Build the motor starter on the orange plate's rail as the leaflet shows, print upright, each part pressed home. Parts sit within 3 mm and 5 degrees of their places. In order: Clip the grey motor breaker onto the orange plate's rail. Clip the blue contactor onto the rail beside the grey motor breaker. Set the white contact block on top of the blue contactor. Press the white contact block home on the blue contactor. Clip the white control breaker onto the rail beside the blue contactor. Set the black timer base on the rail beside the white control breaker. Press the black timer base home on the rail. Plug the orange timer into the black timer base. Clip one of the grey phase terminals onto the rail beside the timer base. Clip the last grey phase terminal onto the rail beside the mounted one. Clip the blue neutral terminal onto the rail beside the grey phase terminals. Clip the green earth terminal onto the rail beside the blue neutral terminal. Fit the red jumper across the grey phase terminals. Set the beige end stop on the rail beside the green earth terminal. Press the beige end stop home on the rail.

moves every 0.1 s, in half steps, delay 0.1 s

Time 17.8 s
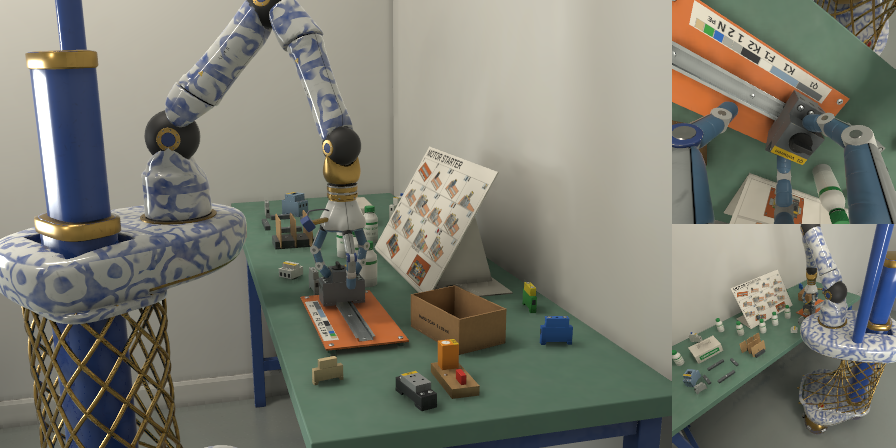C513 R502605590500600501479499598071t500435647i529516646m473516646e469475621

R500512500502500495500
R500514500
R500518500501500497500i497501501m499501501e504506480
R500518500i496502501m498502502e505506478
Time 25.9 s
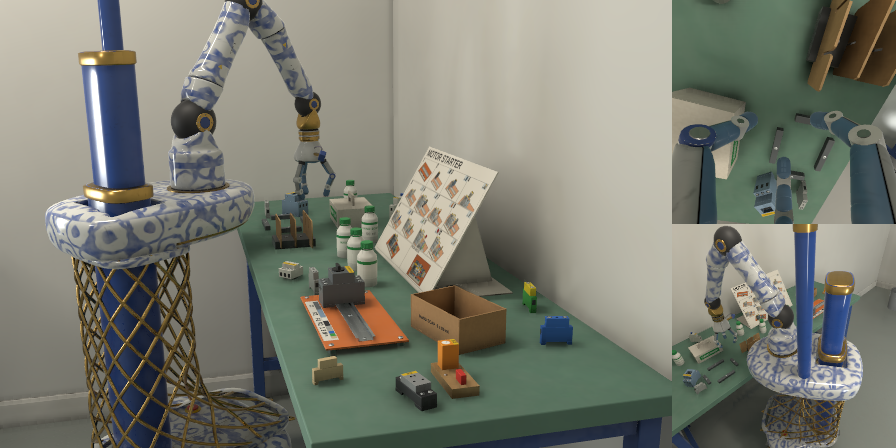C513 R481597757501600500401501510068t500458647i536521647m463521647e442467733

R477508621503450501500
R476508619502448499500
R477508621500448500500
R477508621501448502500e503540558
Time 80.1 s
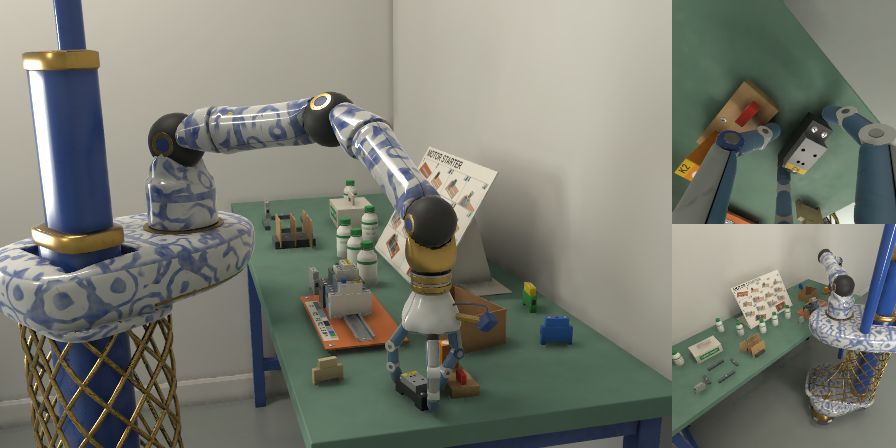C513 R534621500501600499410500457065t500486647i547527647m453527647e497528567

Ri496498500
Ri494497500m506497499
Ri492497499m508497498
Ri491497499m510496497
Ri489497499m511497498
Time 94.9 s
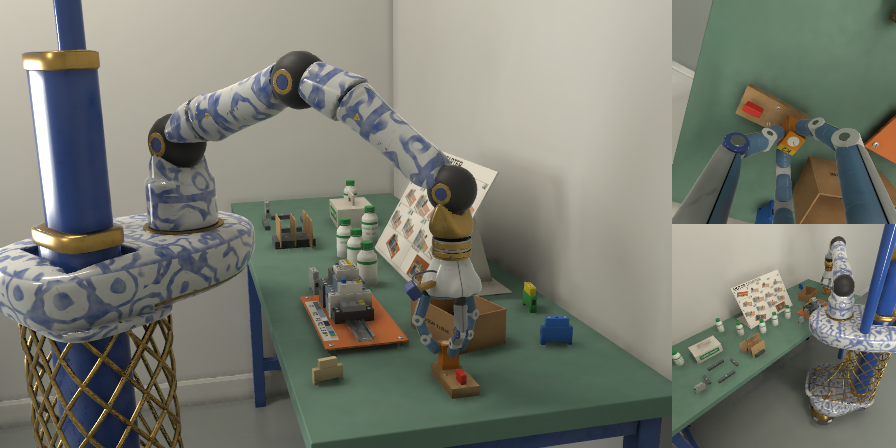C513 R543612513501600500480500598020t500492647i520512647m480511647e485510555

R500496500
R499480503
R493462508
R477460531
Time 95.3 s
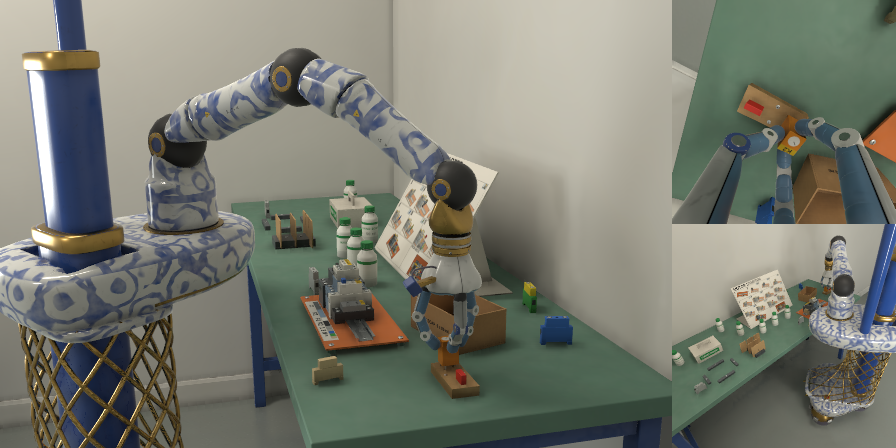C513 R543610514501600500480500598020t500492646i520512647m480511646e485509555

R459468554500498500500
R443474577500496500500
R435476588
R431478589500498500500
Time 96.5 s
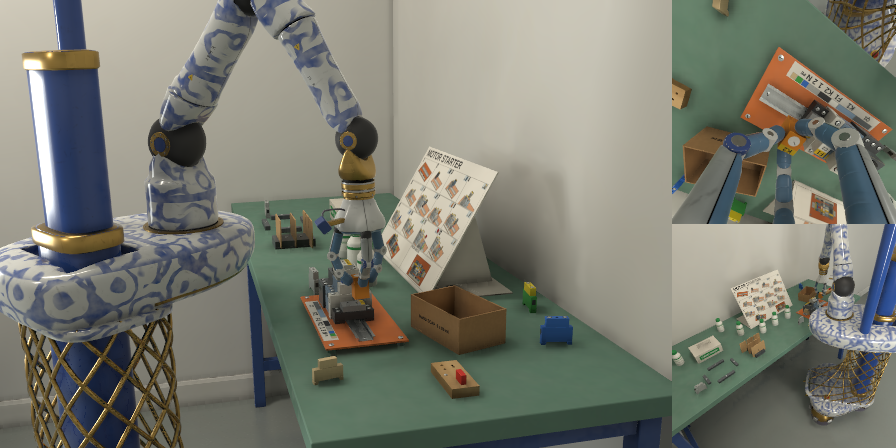C513 R509598559502600498475502597020t500492646i520512647m480512646e465471581

R493500508
hold
R502500499
hold
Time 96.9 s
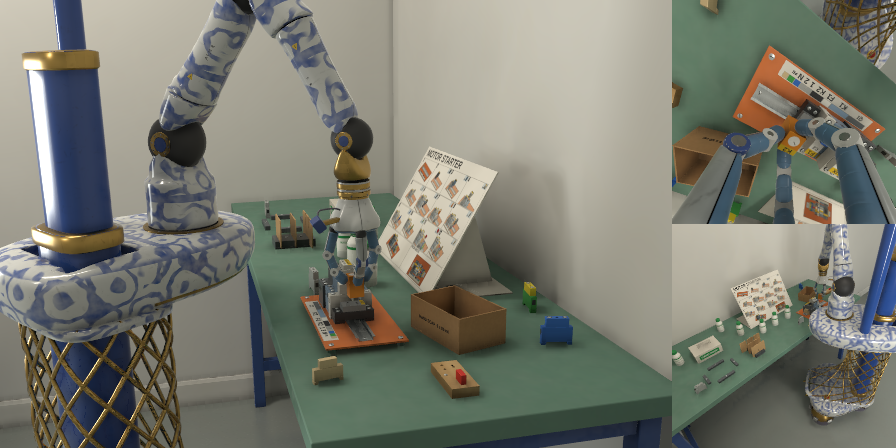C513 R508599561502600499475502597020t500492646i520512647m480512646e464470582

hold
hold
R499504512501502502500
R496510524502504504500
R495512531502504504500
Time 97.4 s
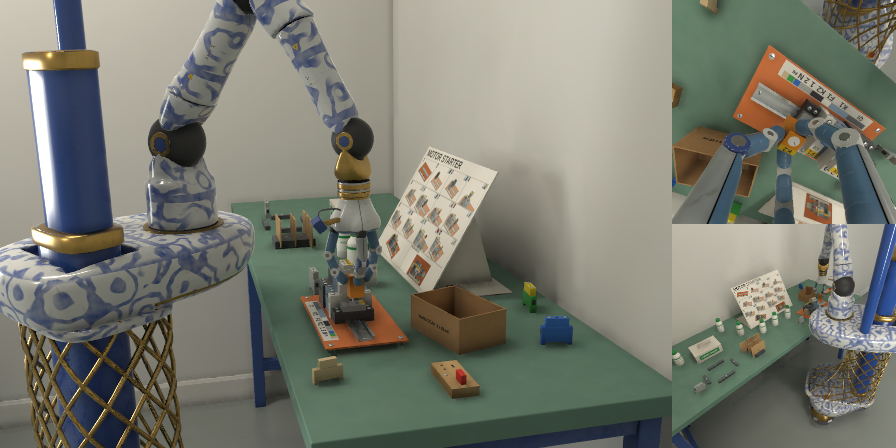C513 R508599561501600499476501597020t500492646i520512647m480512646e464470582

R496512529502504504500
R496512520
R498514510
R499512503
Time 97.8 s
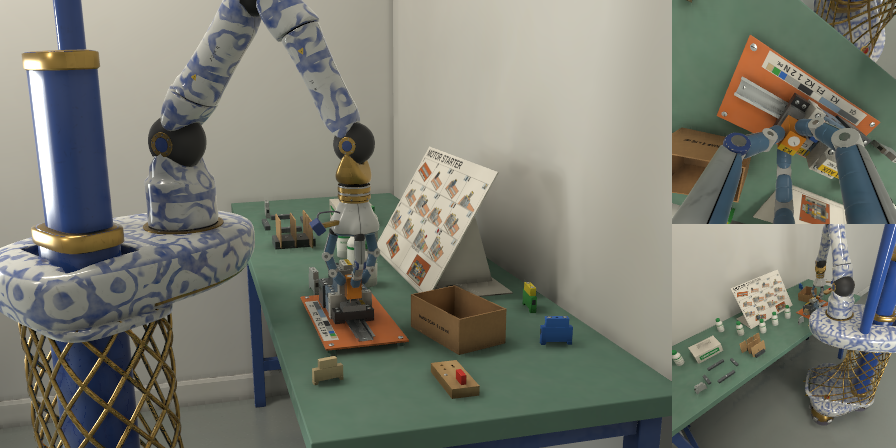C513 R507601567499600500478500598020t500492646i520512647m480512646e466471584

R501508502
hold
R500504500
hold
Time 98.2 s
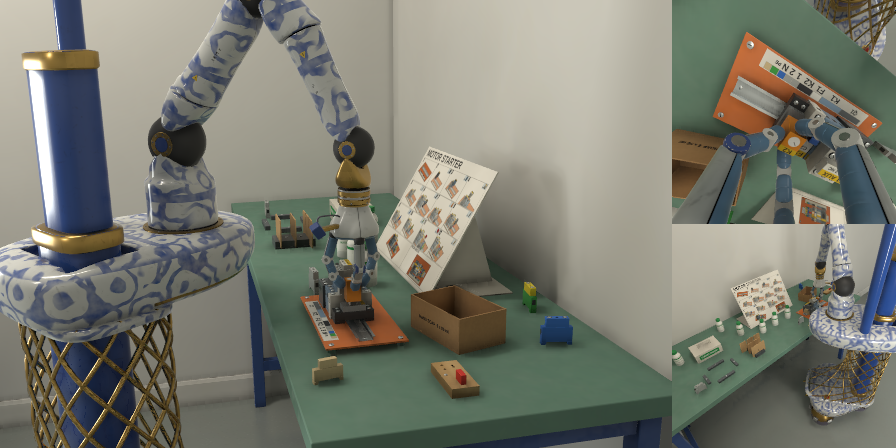C513 R507603567499600500478500598020t500492646i520511647m480511646e468472584

hold
hold
Rt500499500i499500500m500500501
Rt500501500i499500500m501500500
Rt500499500i501501500m499500500
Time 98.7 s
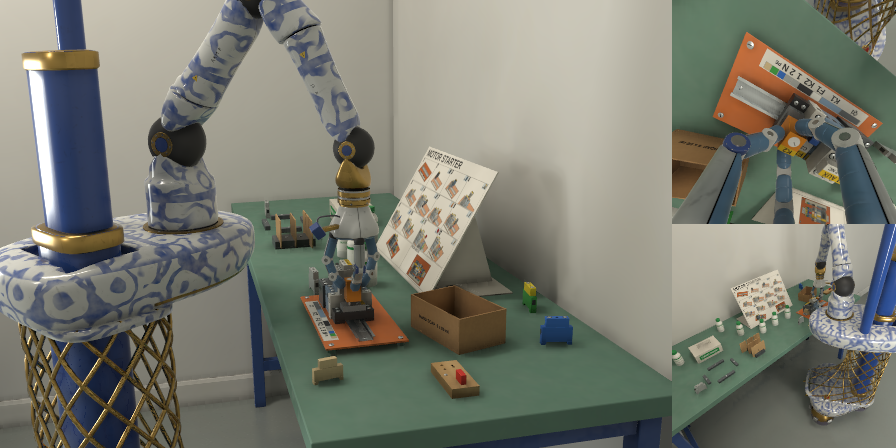C513 R507603567499600500478499598021t500492646i521512647m480511646e468472584

Rt500498500i501501500m499501499
Rt500497500i502501500m498501500
Rt500497500i502502500m498502500
Rt500487500i507504499m493505500
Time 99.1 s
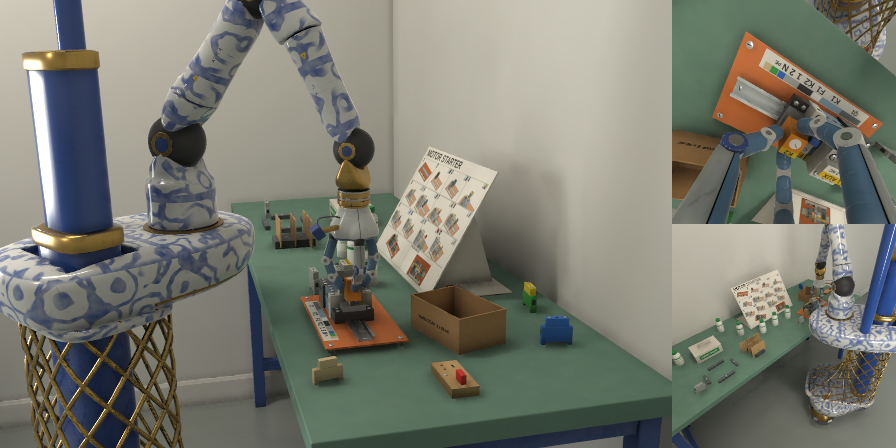C513 R507604567499600500478499598025t500490646i522513647m478512646e468472583

Rt500481500i509505499m490506500
Ri506503500m493504500
Ri502501500m497501500
Ri498499500m501499500
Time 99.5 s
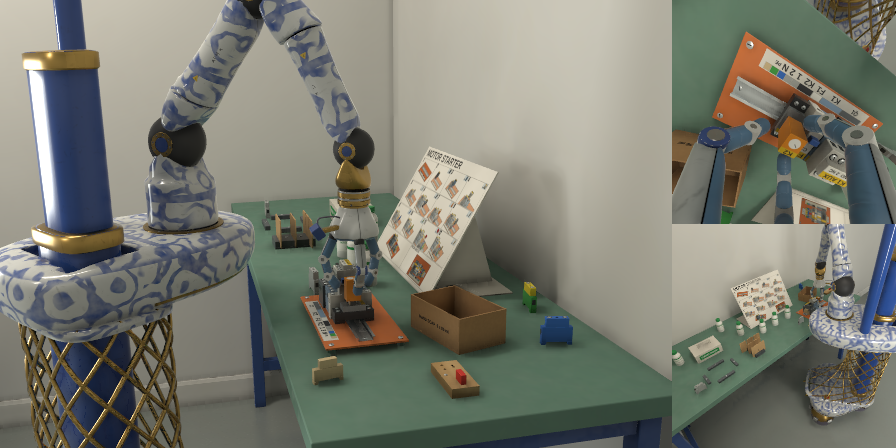C513 R507604567499600500478499598049t500472647i530517646m470517646e468472583

Ri496498500m503498500
Rm504498500
hold
hold
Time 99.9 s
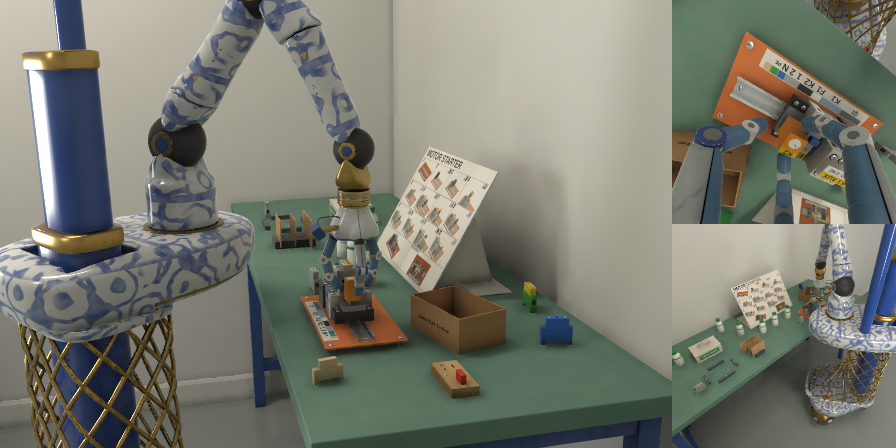C513 R507604567499600500478500598046t500471647i527515646m472516646e468472583

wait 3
R500496500
R500488500
R499478503500502500500
R498468505
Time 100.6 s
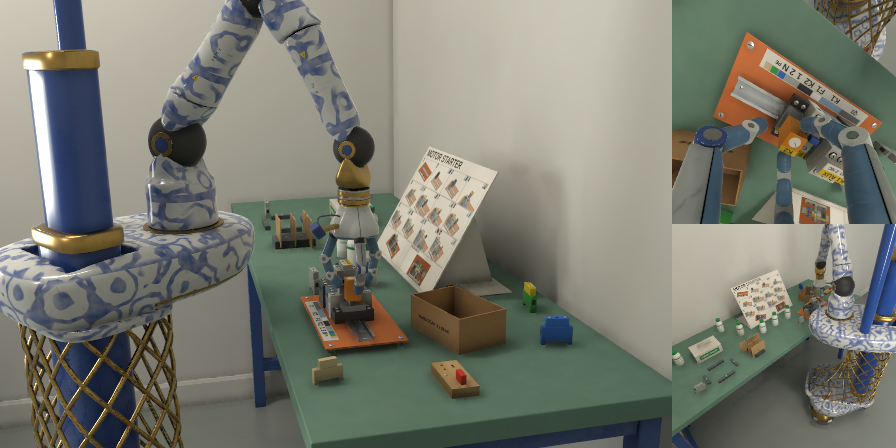C513 R507603567499600500478500598044t500471647i526515646m474515646e467471584

R497472508499502498500
R494486511499502498500
R496496511499502498500
hold
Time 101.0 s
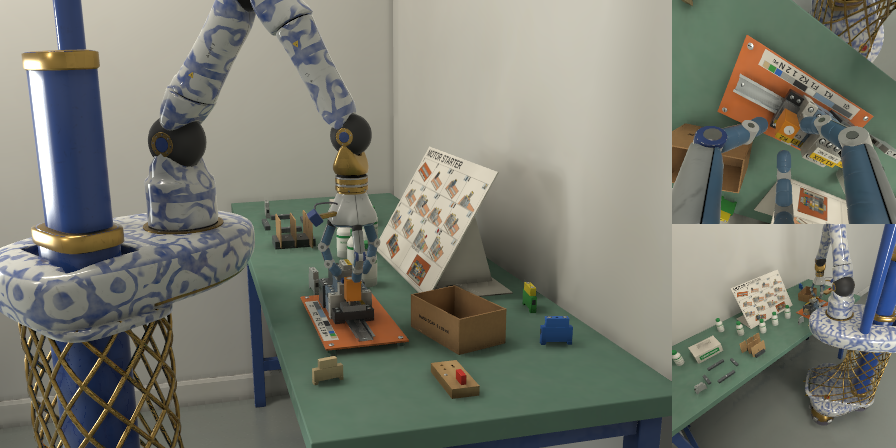C513 R506598569500600500480500598044t500471647i526515646m474515646e463468586

hold
hold
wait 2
Rt500520500i487492501m513493502
hold
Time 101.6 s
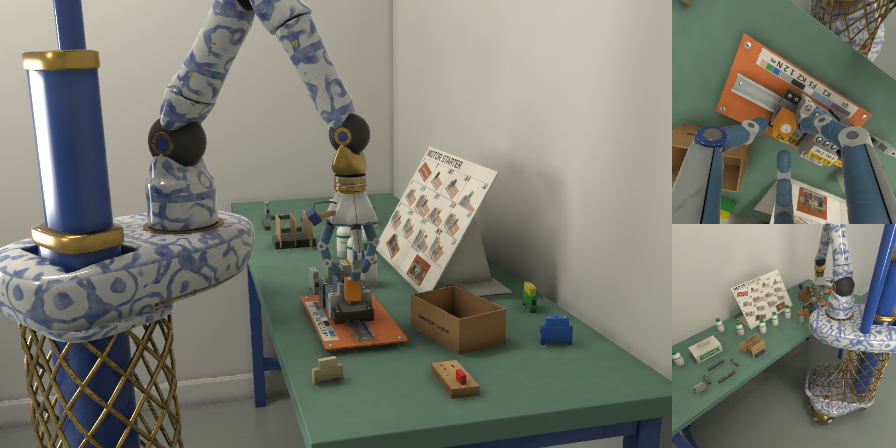C513 R506598570500600500480500598044t500471647i526515646m474515646e463468587

Ri486492500m514492500
Ri490495498m510494498
Ri494497499
hold
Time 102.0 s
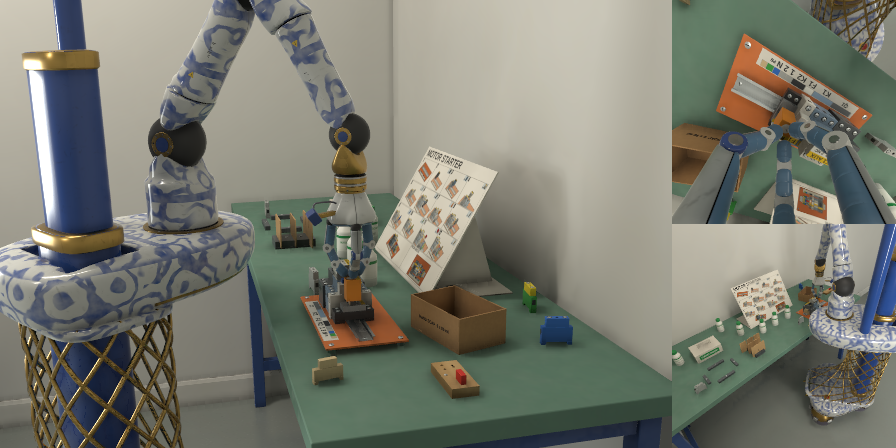C513 R506598570500600500480500598009t500490647i512507647m488507647e463468587

hold
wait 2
R500502500
R500504500
R500508500
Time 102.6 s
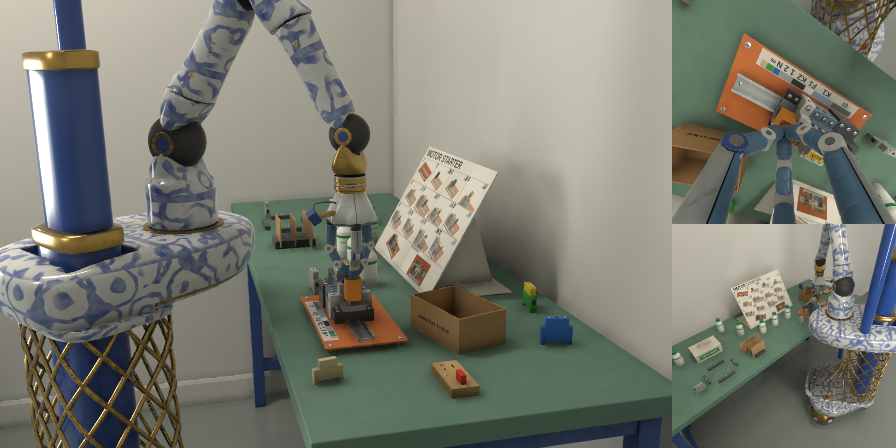C513 R506598570500600500480500598004t500490647i509505647m491505647e463468587

R500512500
R500514500
R500516500m501500500
R500520500m502500501
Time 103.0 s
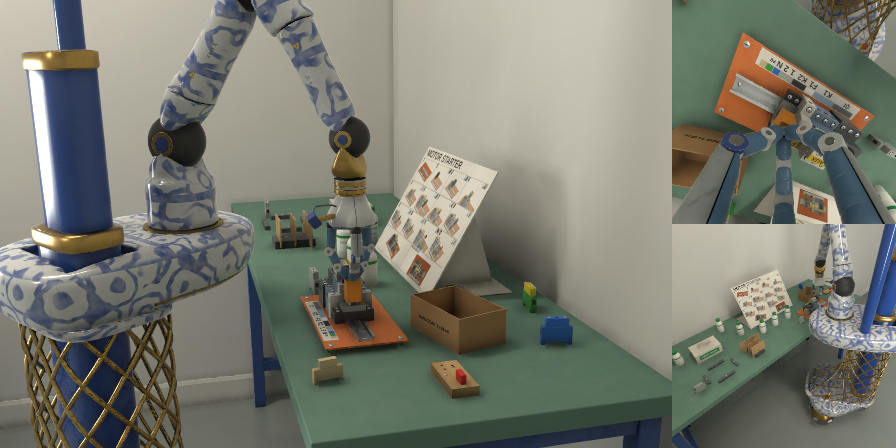C513 R506599570500600500480500598004t500490647i508504646m491505646e464469586

R500526500i501502502
R499528498m502500502
R499530498i500503503m501501503
R500526500i502505504m498503504
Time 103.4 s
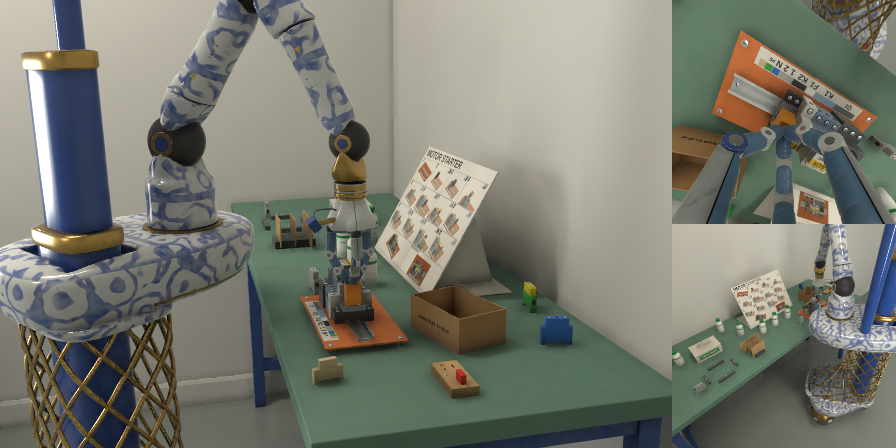C513 R506601570500600500480500598002t500490647i508504645m493504645e465470585

R500524500
R499516498i502503502m494504502
R500506500i503504502m490506502
R500490500i505505503m487508502
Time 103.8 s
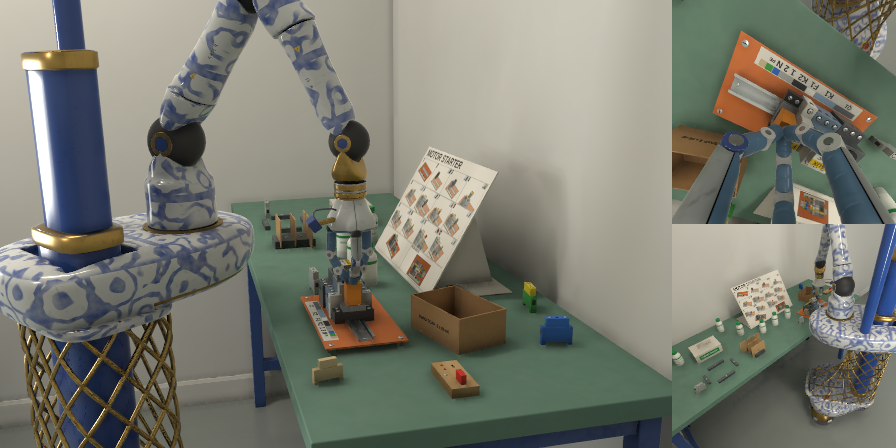C513 R506601570500600500480500598000t500490647i507504646m495503646e465470585

R500474500i507505504m487508503
R500476500i503501501m497502501
R500488500i499498499m505497500
Ri497497498m508495499
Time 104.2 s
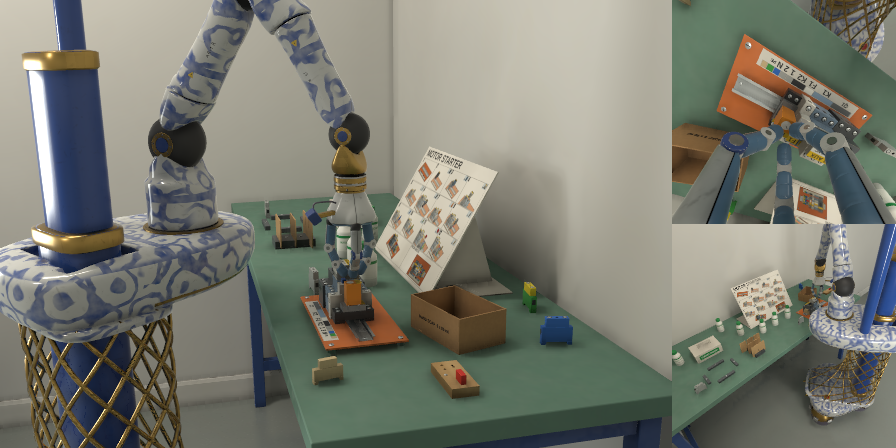C513 R506597569500600500480500598014t500490647i512508649m482510648e462468587

Ri497497498m507496498
hold
hold
R500484500t500494500i504503500m496502500
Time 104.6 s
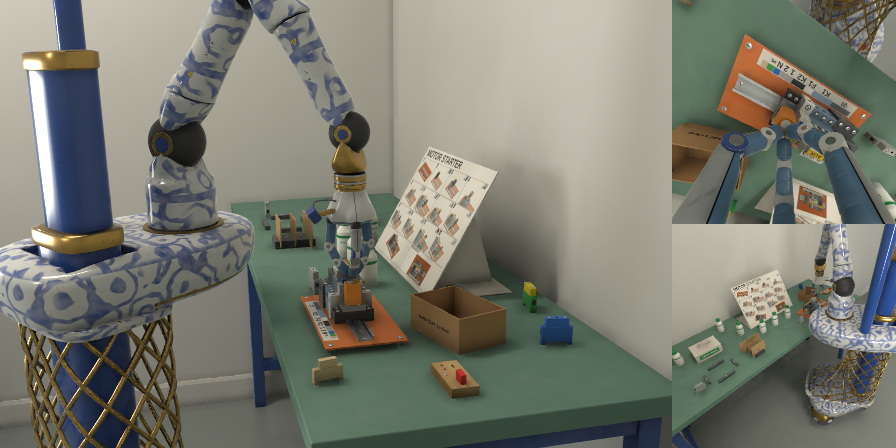C513 R506597570500600500480500598006t500490647i510505647m490506647e462468587

R500468500t500488500i509506500m491505500
R500462500t500484500i514508500m486508500
R500464500t500482500i516509500m484509500
R500478500t500482500i517510500m483510500
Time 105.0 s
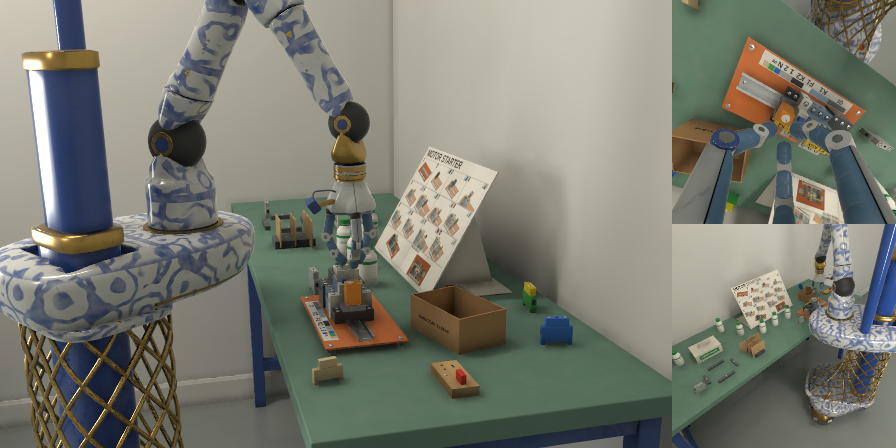C513 R506592570500600500480501598018t500482647i514508646m486508646e458465588

R500492500t500486500i513508500m487507500
Rt500492500
Ri504502500
hold
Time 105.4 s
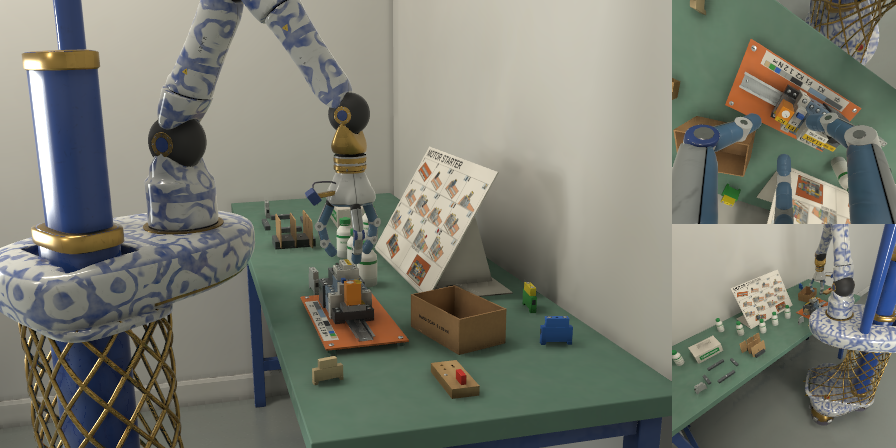C513 R506588570500600500480500598058t500462647i532518647m468518646e456464589

B502504500
B507512500
B512521500
B517530501
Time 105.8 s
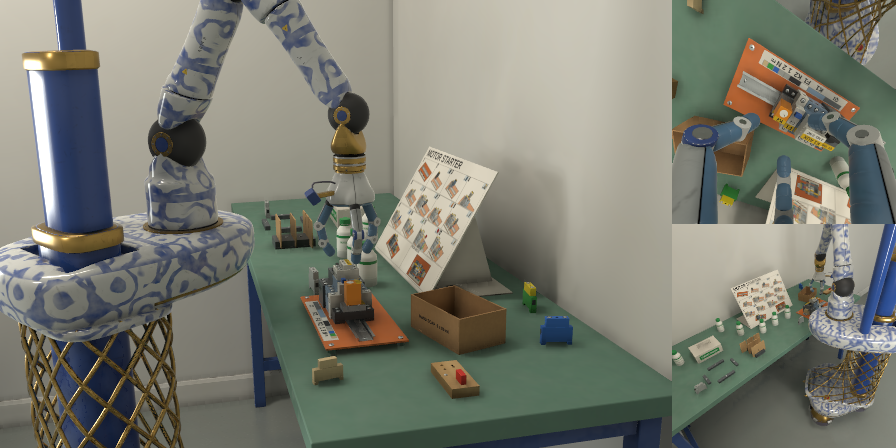C513 R505589571500600500480500598063t500461647i534520647m466519646e455464591

B521537501
B525544500
B528549500
B531554501
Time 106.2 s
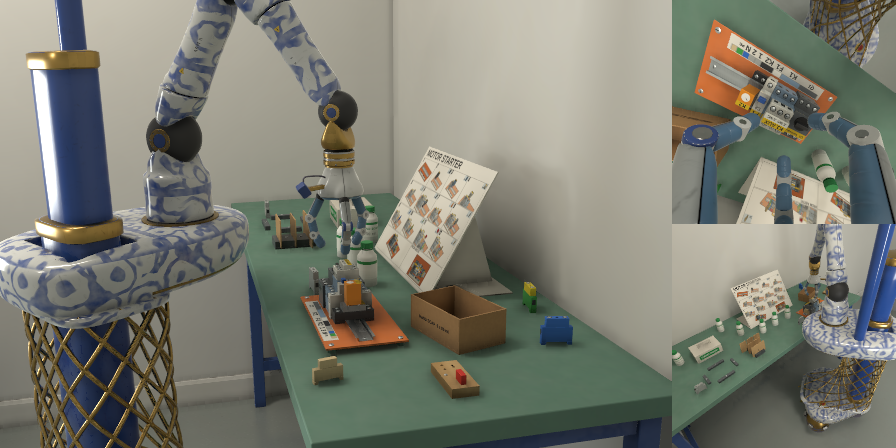C513 R500589588500600500480500598063t500461647i534520647m466519646e450464608

B533558501
B534560501
B535561501
B535560501
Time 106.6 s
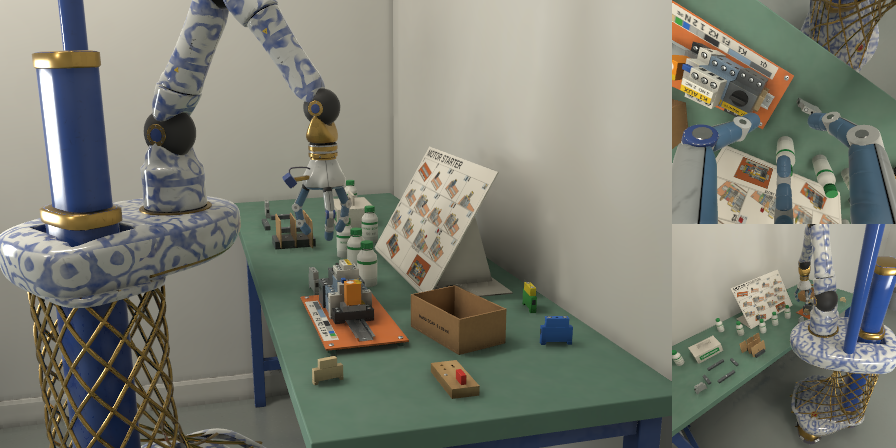C513 R492588615500600500480500598063t500461647i534520647m466519646e442464634

B533558500
B531555500
B529552501
B526546501
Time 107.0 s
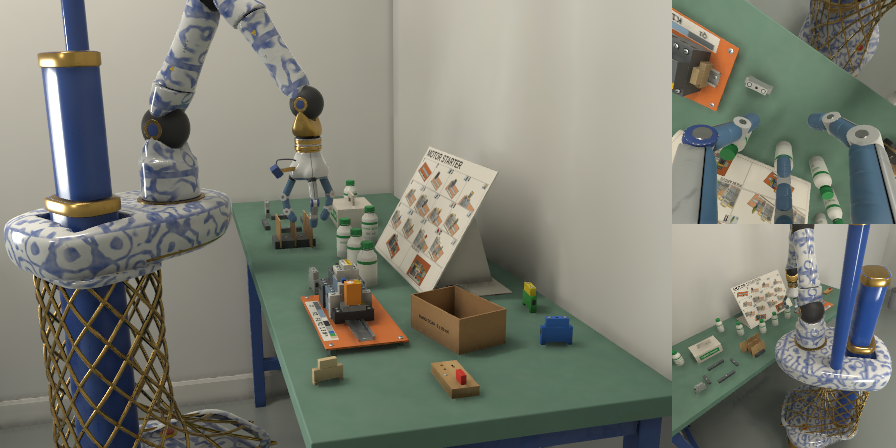C513 R483588643500600500480500598063t500461647i534520647m466519646e434464662

B523539501
B519532500
B514524500
B508516500
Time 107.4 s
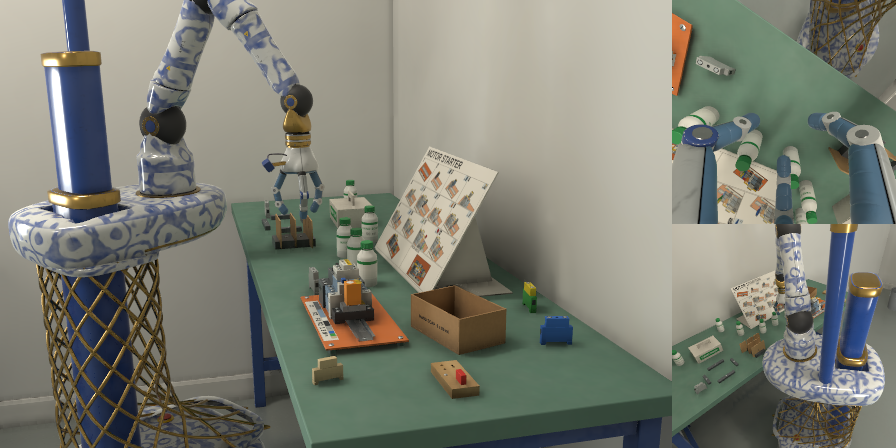C513 R478588661500600500480501598063t500461647i534520647m466519646e428464681

hold
hold
hold
hold
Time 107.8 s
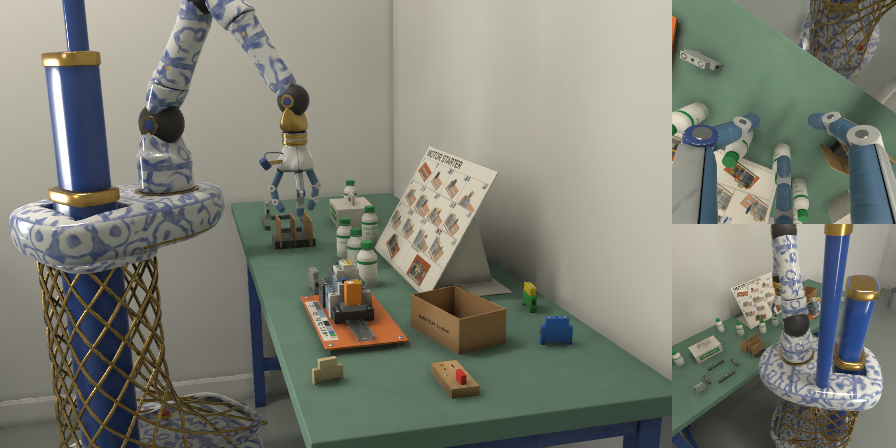C513 R476588666500600500480500598063t500461647i534520647m466519646e426464685

hold
R495502522500494500500
R491506546500486500500
R485508571500478500500
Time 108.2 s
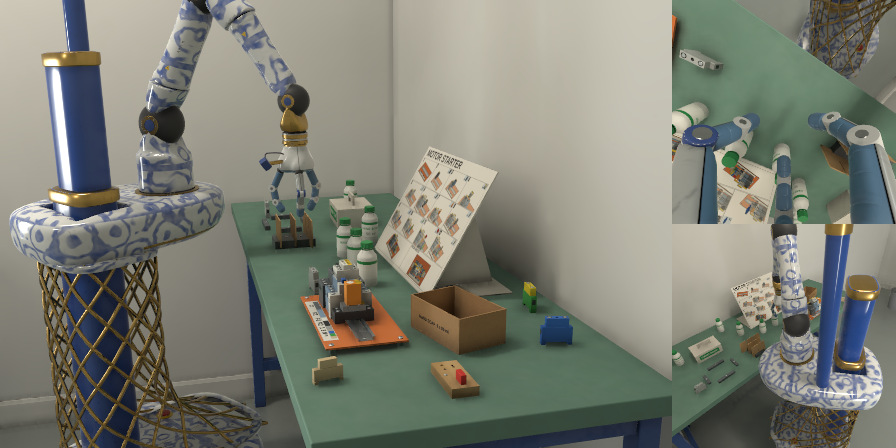C513 R475589668500600500478500598063t500461647i534520647m466519646e426464686

R482510585500474500500
R479512602500468500500
R476512615500464500500
R474514620501464502500
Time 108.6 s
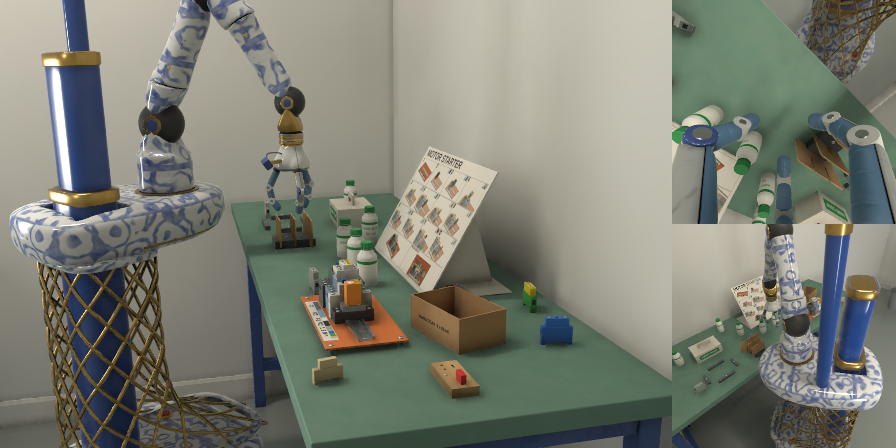C513 R473591683500600499463501593063t500461647i534520647m466519646e424463692

R473514618503464501500
R475514617503464501500
R474514620502464499500
R475516622502464499500
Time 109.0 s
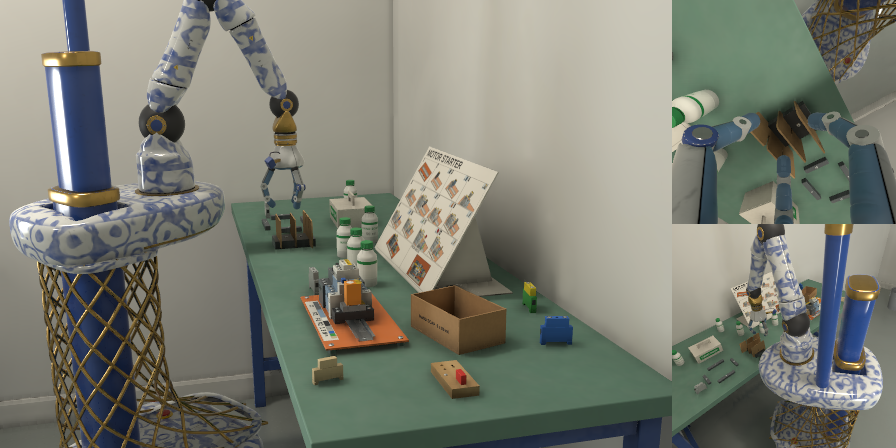C513 R467594708500600499440501580063t500461647i534520647m466519646e425463700

R474514620503464501500
R475514617501464502500
R476514619501464502500
R474516620503464501500
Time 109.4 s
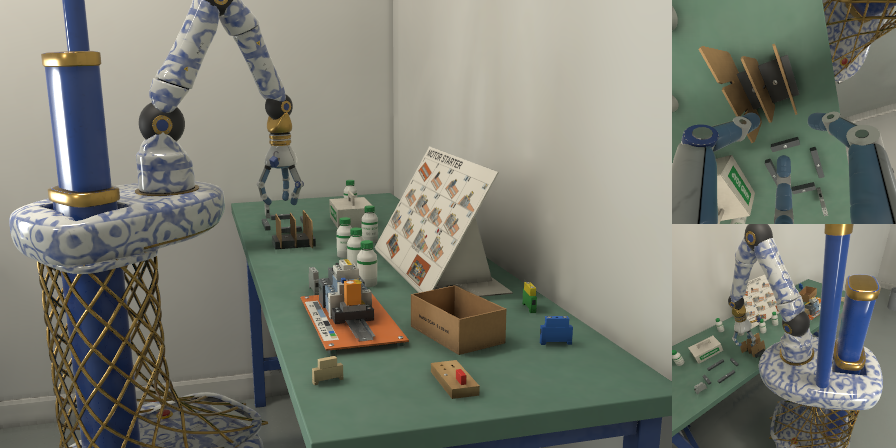C513 R462597734500600499421501561063t500461647i534520647m466519646e428465711

R474516620502464499500
R476514619502462499500
R476514619503462501500
R475516617503464501500
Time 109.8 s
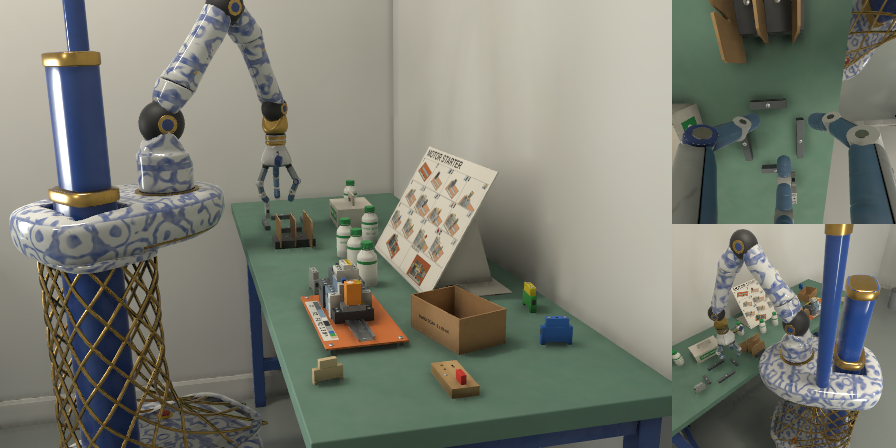C513 R456600763500600499406501534063t500461647i534520647m466519646e431471725

R476516619502464499500
R474514620502464499500
R475514617503466501500
R478512605503468501500
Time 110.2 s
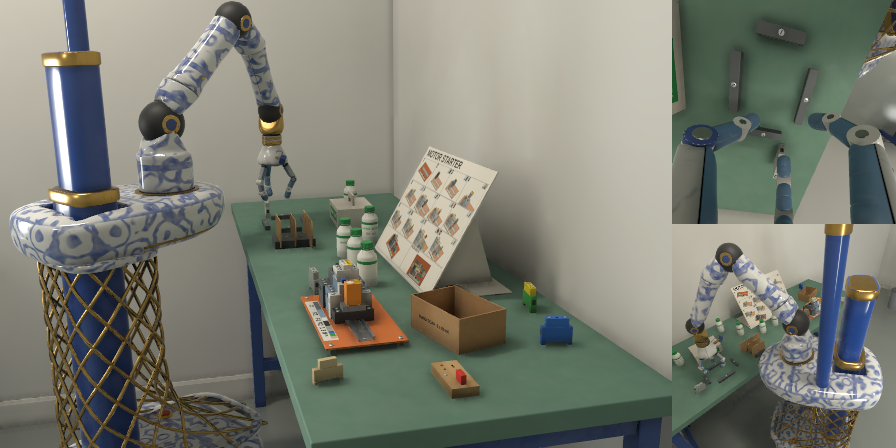C513 R452603785500600499401500511063t500461647i534520647m466519646e434479739

R482512590502472499500
R486508570502478499500
R491506551502486499500
R497502526502492499500
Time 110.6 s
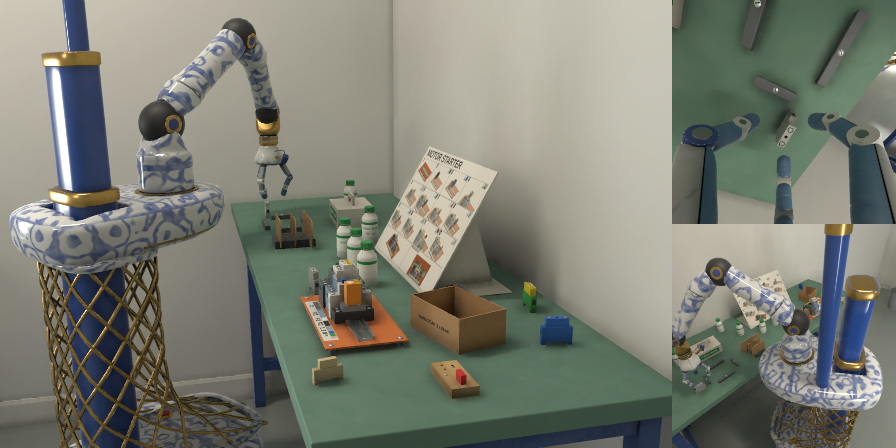C513 R447606808500600499401500486063t500461647i534520647m466519646e435489749

hold
R500500500
R500500500
hold
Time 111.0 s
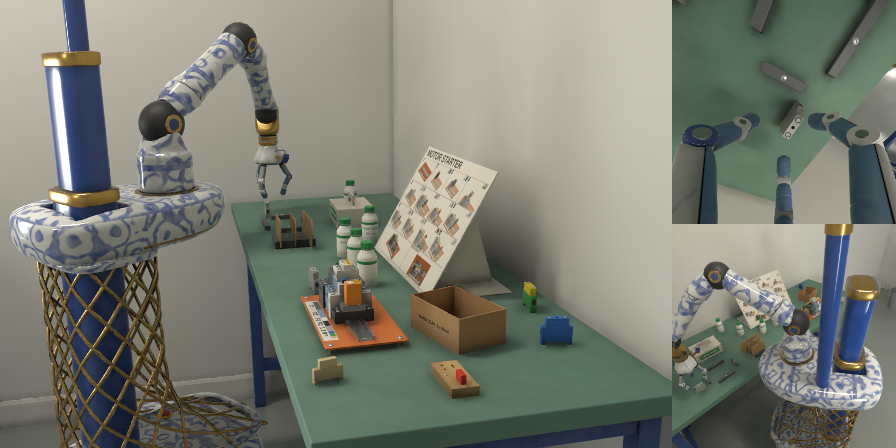C513 R446607811500600500401500483063t500461647i534520647m466519646e435491751

hold
hold
R505518496
R510536493502502499500
R509536496
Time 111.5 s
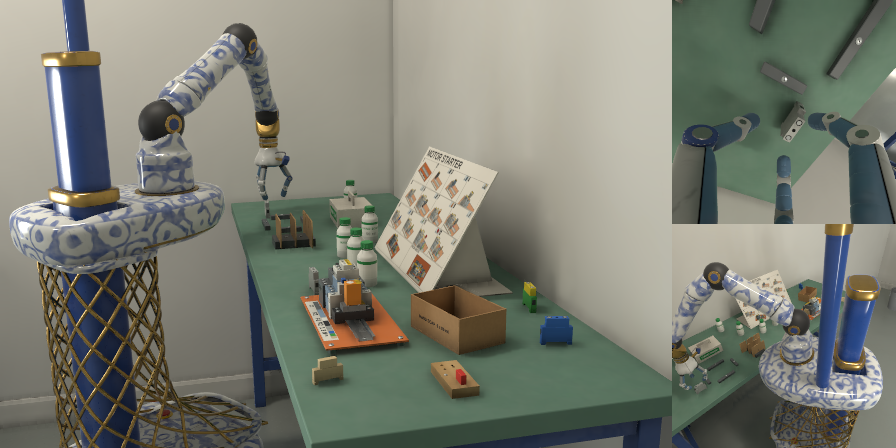C513 R447608811500600500401500483063t500461647i534520647m466519646e435492751

R504526498
R500512500
hold
hold
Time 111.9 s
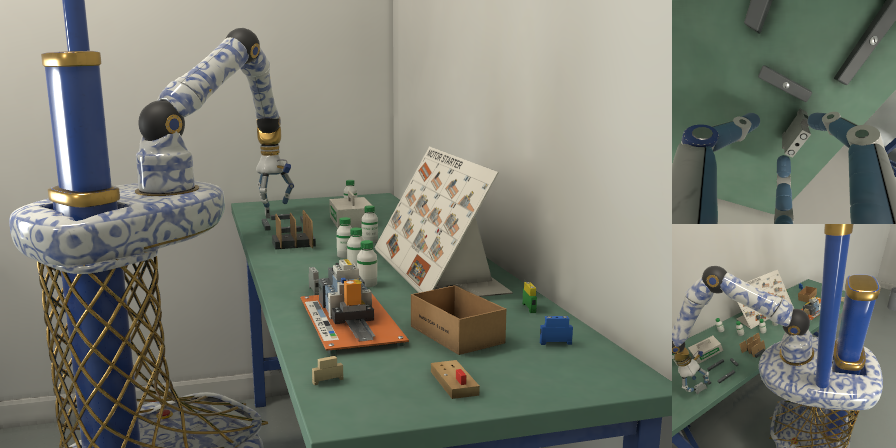C513 R448614811501600500401501484063t500461647i534520647m466519646e437495753

hold
hold
Ri491495500m509495500
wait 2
Rm504498500
Ri496498500m504498500
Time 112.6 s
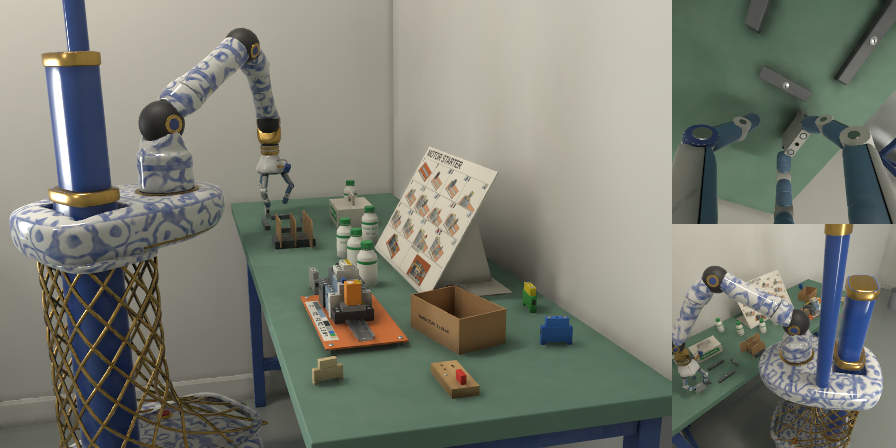C513 R448614811501600500401501484052t500461647i527516647m473516647e437495753

Ri494497500m506498500
Ri492497499m508497499
Ri491497498m509498499
Ri490498497m511498498
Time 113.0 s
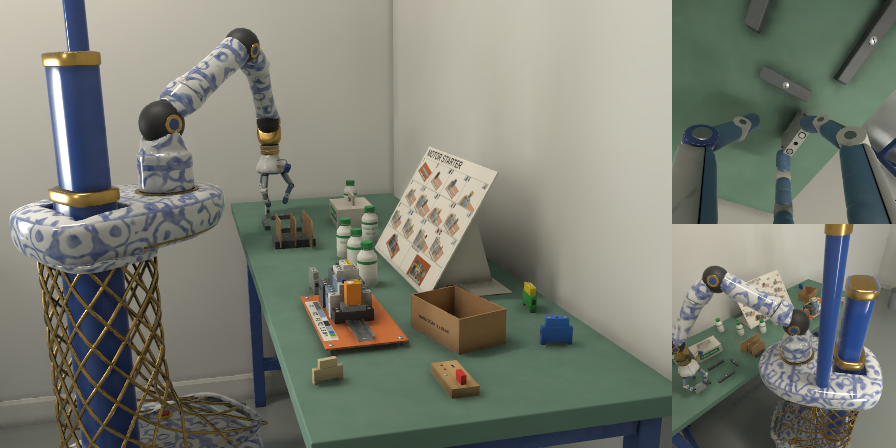C513 R448614811501600500401501484050t500461647i526514648m474514647e437494753

Ri489499496m512499496
hold
hold
R500478500
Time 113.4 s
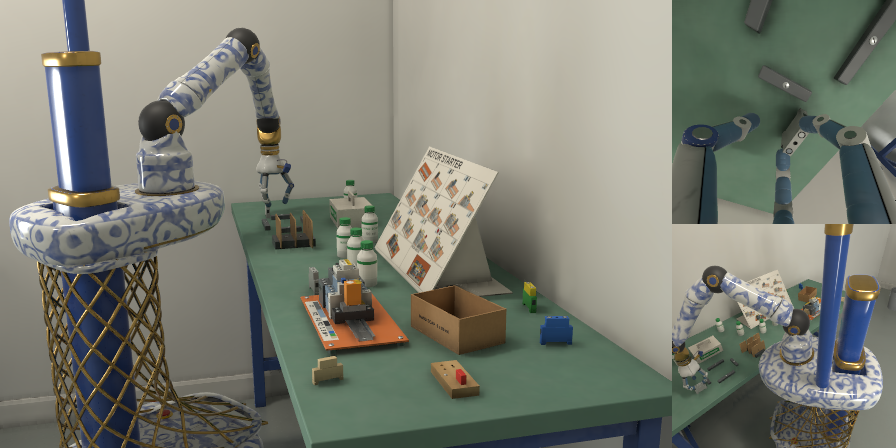C513 R448614811501600501401501484049t500461647i526513647m475513647e437495753

R501454493500502500500
R509448463498512501500
R520456429498524501500
R527464401498532501500
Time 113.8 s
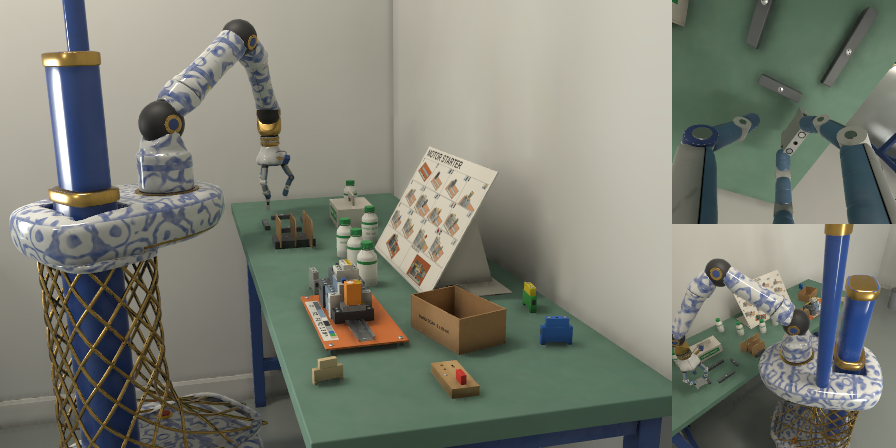C513 R448607808501600500401501487049t500461647i526514647m475513647e436489749

R531466386498538501500
R532468379497540499500
R532468379497542499500
R532468379497542499500e474454435
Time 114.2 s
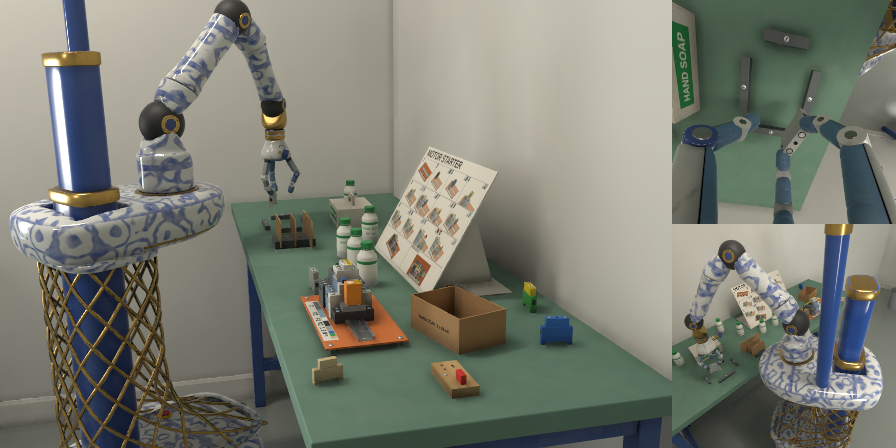C513 R455598782501600500401501517049t500461647i526514647m475513647e434477734

R532468379496542500500e473458438
R532468379496540500500e473464438
R532470379497540499500e471468438
R534470378497540499500e471474443
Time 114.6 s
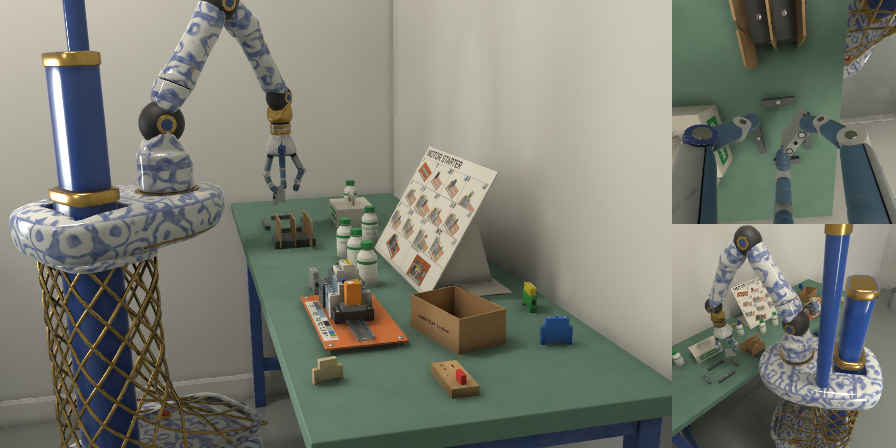C513 R462592756501600498411502546049t500461647i526514647m475513647e428467720

R532472379497542499500e472478449
R534476378497542499500e474482455
R534480378497540499500
R534480378497540499500
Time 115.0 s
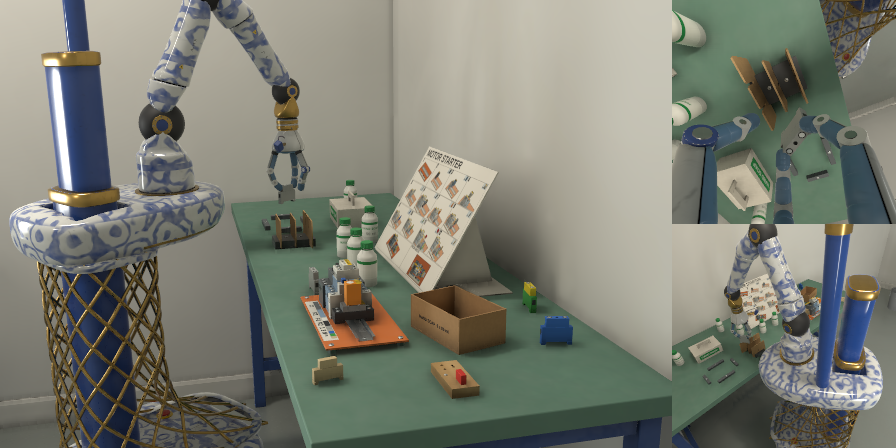C513 R469586730502600498429503571049t500461647i526514647m475513647e422462708

R531480377497542499500
R531482377497542499500
R532482379497540499500
R531484391496538497500
